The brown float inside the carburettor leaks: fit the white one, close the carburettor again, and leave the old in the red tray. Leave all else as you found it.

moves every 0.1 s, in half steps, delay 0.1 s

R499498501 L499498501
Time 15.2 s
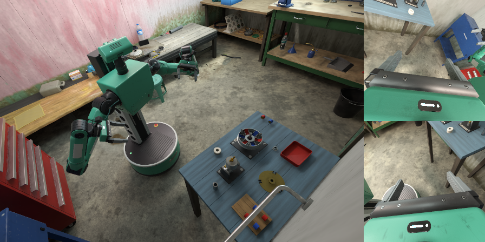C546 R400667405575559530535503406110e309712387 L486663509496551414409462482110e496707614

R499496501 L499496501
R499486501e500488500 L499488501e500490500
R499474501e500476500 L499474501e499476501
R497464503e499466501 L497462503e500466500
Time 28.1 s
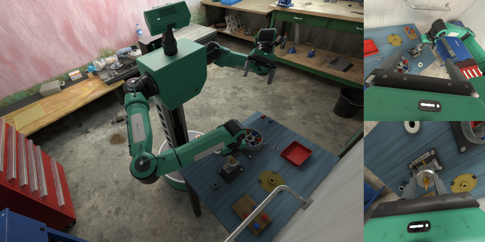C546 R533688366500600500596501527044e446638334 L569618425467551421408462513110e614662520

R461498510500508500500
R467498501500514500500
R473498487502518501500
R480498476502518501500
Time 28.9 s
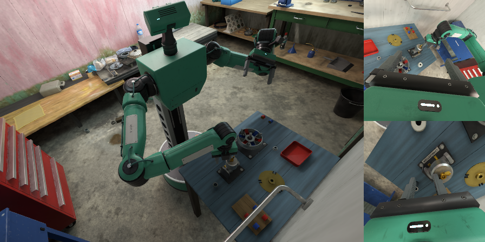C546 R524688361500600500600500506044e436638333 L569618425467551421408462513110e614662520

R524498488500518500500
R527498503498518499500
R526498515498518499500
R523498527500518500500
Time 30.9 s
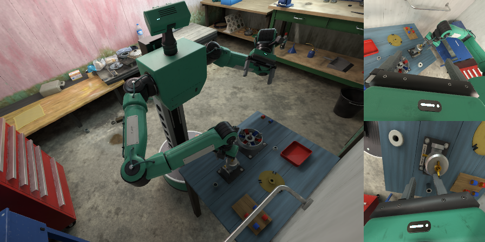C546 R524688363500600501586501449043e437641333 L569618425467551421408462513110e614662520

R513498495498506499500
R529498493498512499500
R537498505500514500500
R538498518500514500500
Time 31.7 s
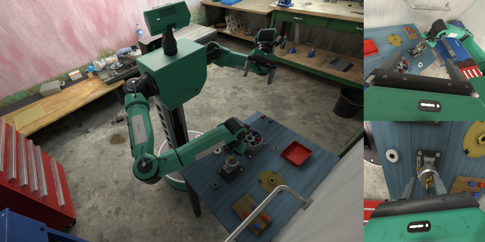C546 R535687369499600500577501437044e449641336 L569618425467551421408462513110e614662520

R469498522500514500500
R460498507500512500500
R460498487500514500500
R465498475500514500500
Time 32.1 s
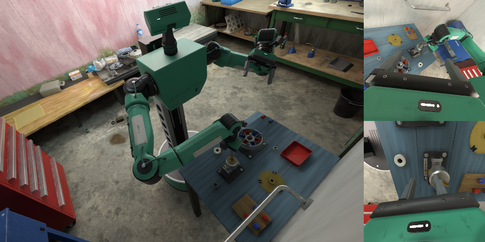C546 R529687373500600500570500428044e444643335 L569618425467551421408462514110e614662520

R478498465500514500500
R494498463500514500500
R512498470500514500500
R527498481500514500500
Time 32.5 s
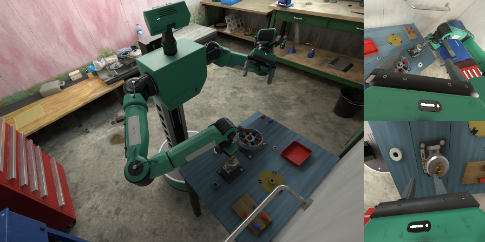C546 R526687366500600500561500421043e440642334 L569618425467551421408462513110e614662520

R538498497500514500500
R545498512498514499500
R539498527498514499500
R528498538500514500500
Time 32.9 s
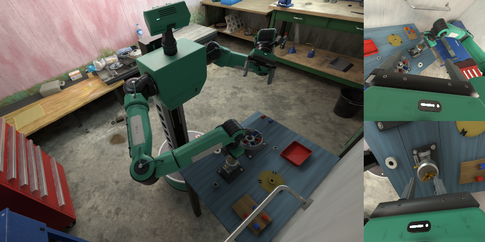C546 R534687366500600500552500415044e449643336 L569618424467551421408462513110e614662520

R507498540500514500500
R489498537500512500500
R472498525501512498500
R460498513501514498500
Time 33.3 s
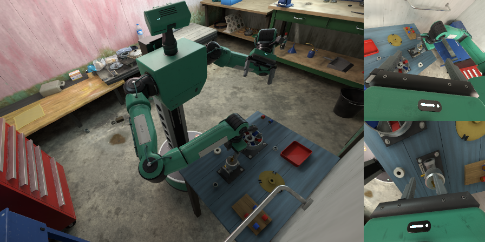C546 R536687373499600500544500410044e452644337 L569618425467551421408462513110e614662520

R457498495500514500500
R460498481500514500500
R474498469500514500500
R491498466500512500500
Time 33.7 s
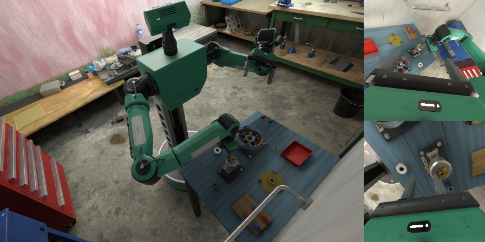C546 R528687372500600500533500406043e443644335 L569618425467551421408462514110e614662520

R513498469499514502500
R528498475499514502500
R540500488500514500500
R546500504501514498500
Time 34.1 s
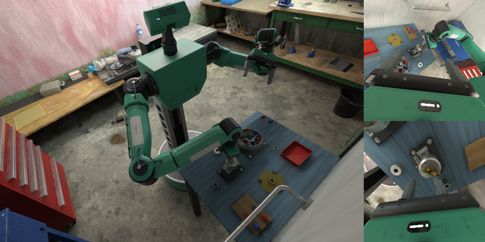C546 R530687366499600500525500403043e444644335 L569618425467551421408462513110e614662520

R542498520500514500500
R530498526498512499500
R506500507
R484500480501502498500
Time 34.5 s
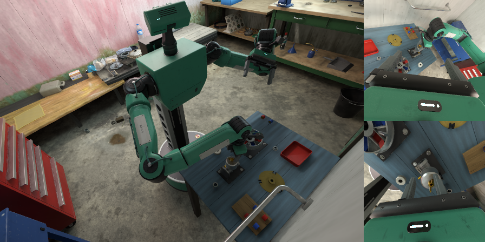C546 R539687369499600500514500401044e453644338 L569618425467551421408462513110e614662520

R473502471
R474502478500500500500
R485500489
hold
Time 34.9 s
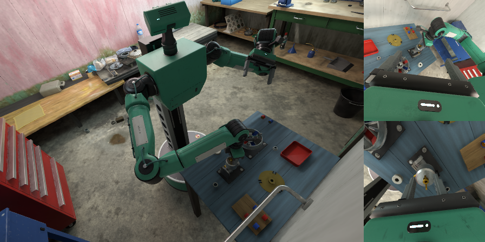C546 R535688364500600500513500401044e448644336 L569618425467551421408462514110e614662520

hold
R497498501500500500492
hold
hold
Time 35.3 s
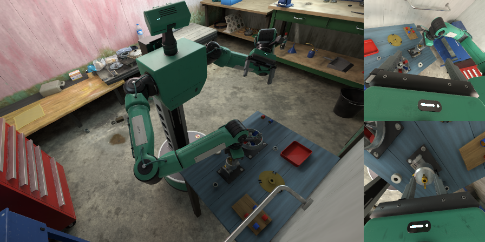C546 R535688364500600500513500401035e448644336 L569618425467551421408462513110e614662520

hold
R497498501500500500464
hold
hold
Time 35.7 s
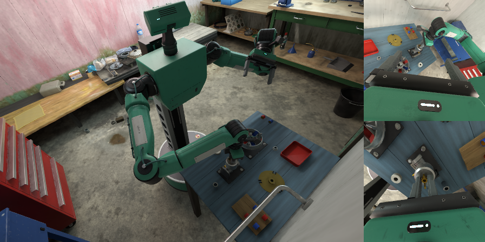C546 R535688364499600500513500401014e448644336 L569618425467551421408462513110e614662520

hold
R496498500500492500500
R496498500501454498500
R496498500501414498500
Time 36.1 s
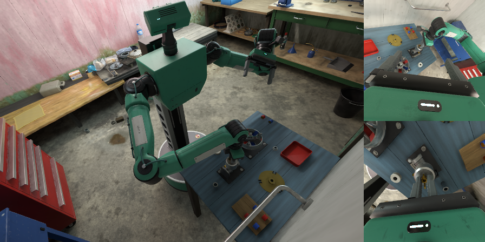C546 R535688364500600500528500404014e447644336 L569618425467551421408462513110e614662520

R496496500500396500500
R497496501500392500500
R497496501500392500500
R497496501500400500500
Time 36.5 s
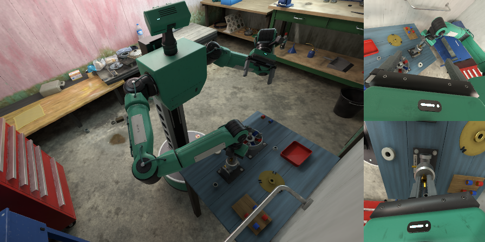C546 R535687364500600500589500454014e447640335 L569618425467551421408462513110e614662520

R497496501500436500500
hold
hold
hold
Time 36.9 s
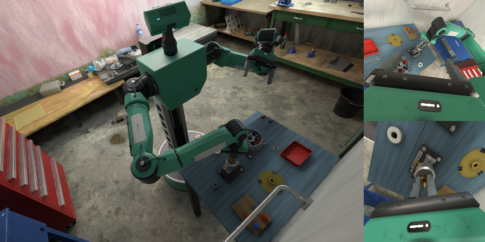C546 R535687364500600500598500481014e447639335 L569618425467551421408462513110e614662520

R498496499 L498500490501500498500
R496490498 L499504476503500497470
R496484494498498499500 L498510454505498493500
R495478487496496498500 L494518437506496492500
R488474471492494494500 L487530423508496490500
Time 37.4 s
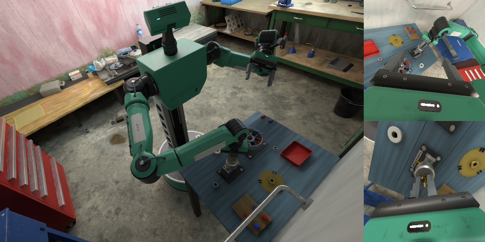C546 R535685363500600499598500481014e447637334 L569620417470554422407465512080e615660511

R484476454486490492500 L481540416511496489500
R479480435480484490500 L473546415512496488500
R475484420477482488500 L468550417510496487500e484512409
R473490415475482487500 L464554424509496489500
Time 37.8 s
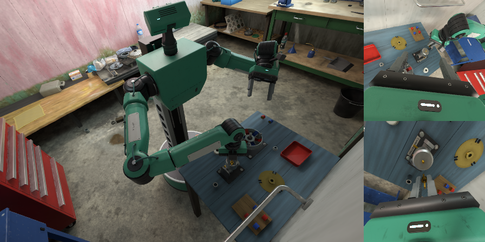C546 R531680351507599487599492492014e437633332 L565630399476563426404472507080e614660492

R474492413474480489500 L462556425509494489500
R475494414474480489500 L461560427510494487500
R475498414473482487500 L459562431510496487500
R475502416475482487500 L457562437511496489500
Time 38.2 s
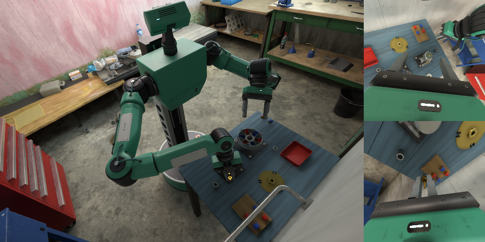C546 R526679331519594470598483509014e423631331 L558643382485570430402480501080e608663475

R476502418475480487500 L456566440511496489500
R480504429477482488500 L454568444509496489500
R483508441480486490500 L453570448509496489500
R488508460485490494500 L452572458509496489500
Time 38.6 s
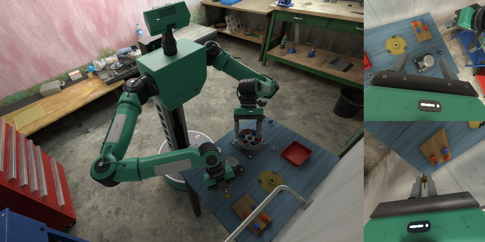C546 R521680314532585458594478526014e410632332 L548658368493576436401489497080e600666462

R494506478491494496500 L453574472509496489500
R497502492 L457568489509496489500
R500498500498498499500 L462556502508496492500
L473540508504498495500
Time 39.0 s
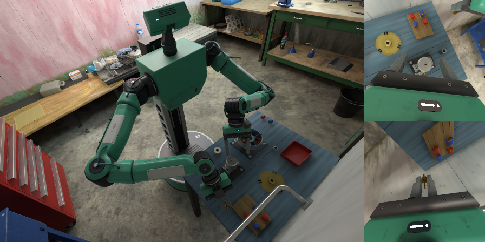C546 R519682309535582454592477531014e407633333 L539672362501581441400497494080e594669456

L485524511503498497500
L494510510
hold
hold
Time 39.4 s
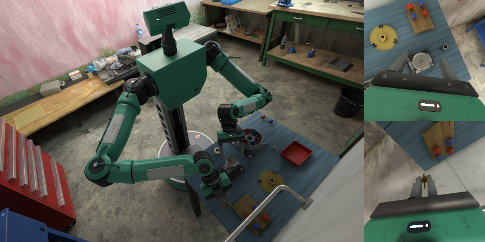C546 R519682309536581454592477531014e407633333 L535679363504582443400500492080e591672454

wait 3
R502496505 L500496504
hold
hold
L501498503
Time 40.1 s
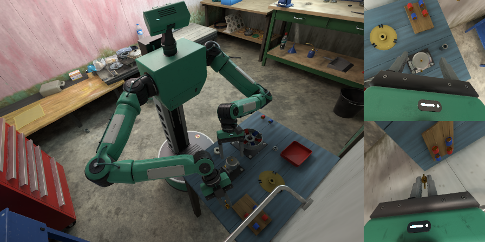C546 R520682309536581454592477531014e408633333 L535679364504582444400499492080e592671454

R501498503
hold
L501502503
L503510503
L503520503499500497500
L503528503499500497497
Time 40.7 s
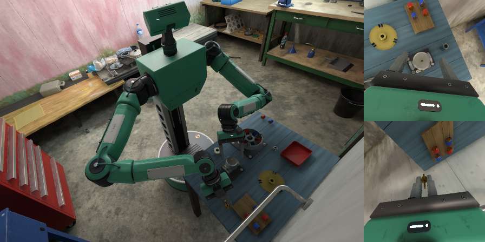C546 R520682309536581454592477531014e408633333 L535680364504582443400500492080e592672455

L505532504
L505534504500502500496
L503532503
L501528503500500500496
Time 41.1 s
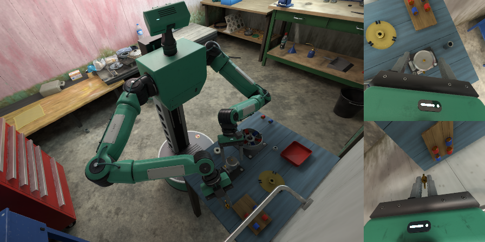C546 R520682309536581454592477531014e408633333 L536688364504582443400501493073e592675458

L499524502
L499520502
L501512503
L501508503
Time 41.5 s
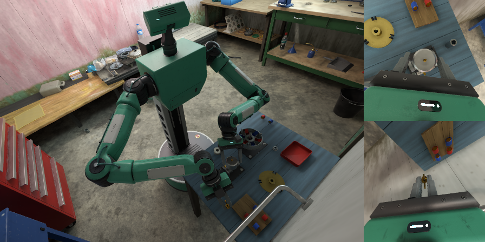C546 R520682309536581454592477531014e408633333 L536693364505582444400501493069e591677461

hold
hold
L500496504500500500460
L500498504500500500460
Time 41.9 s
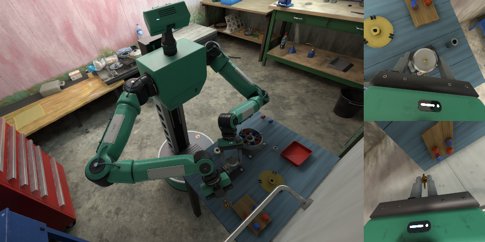C546 R520682309536581454592477531014e408633333 L536694364505582444400501493069e591678461

L501498503500500500460
L501498503500500500490
L501498503498500499490
L501498503498500499490
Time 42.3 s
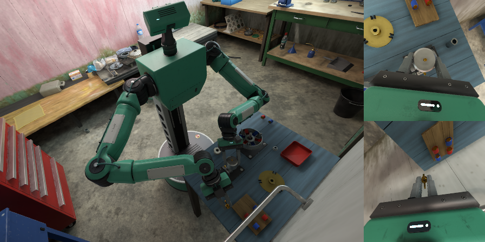C546 R520682309536581454592477531014e408633333 L536694364505582443400501493054e591678461

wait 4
L501494503
L501486503
L501474503
L499464502
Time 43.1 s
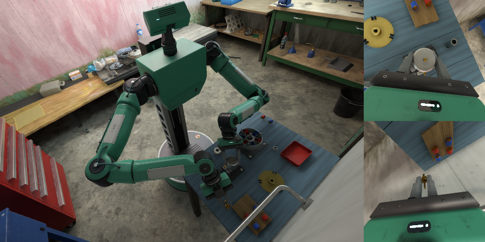C546 R520682309536581454592477531014e408633333 L536692364505582443400501493054e591677460

L498454504
L492450508
L478452512499504502500
L463460521499506502500
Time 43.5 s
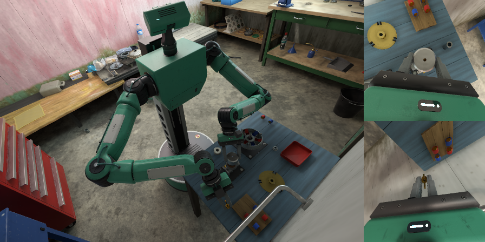C546 R520682309536581454592477531014e408633333 L535683365504582443400501493054e592673456

L447480532500508500500
L434504538500508500500
L433530537500510500500
L437552537500510500500
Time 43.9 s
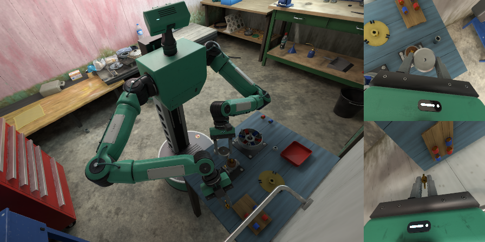C546 R520682309536581454592477531014e408633333 L524680370501582443400500498054e589674454

L447568532500510500500
L460576524500510500500
L471580518500510500500
L479580515500510500500
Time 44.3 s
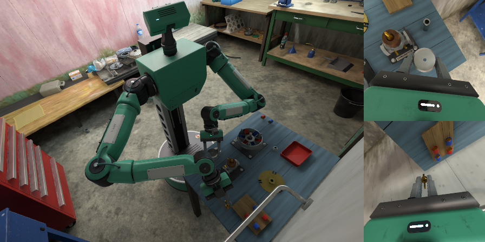C546 R520682309536581454592477531014e408633333 L511697377496582443400501507054e584684459

L490566509
L496550505500504500500
L498530504
L500518504
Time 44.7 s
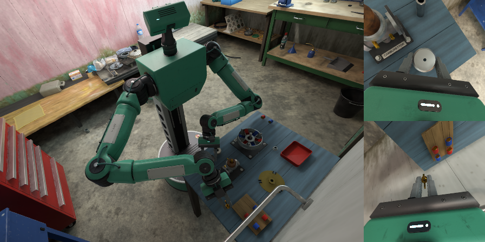C546 R520682309536581454592477531014e408633333 L509710378494582444401501512054e583688464

L500510504
L499506502500500500518
hold
hold
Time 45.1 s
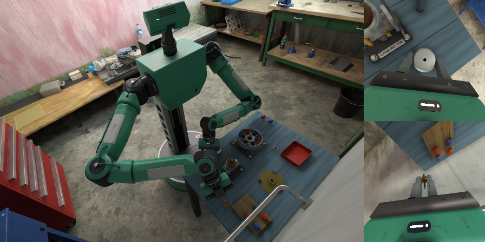C546 R520682309536581454592477531014e408633333 L509713378494582444401501512054e583688465

hold
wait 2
L501490503
L501480503
L502462501499498502500
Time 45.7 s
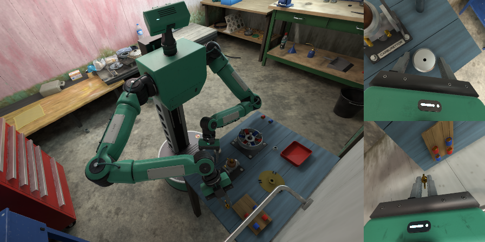C546 R520682309536581454592477531014e408633333 L509712378494582444401501512072e583688464

L504446500499496502492
L513428495498494499500
L524420490498492499500
L538418486500490500500
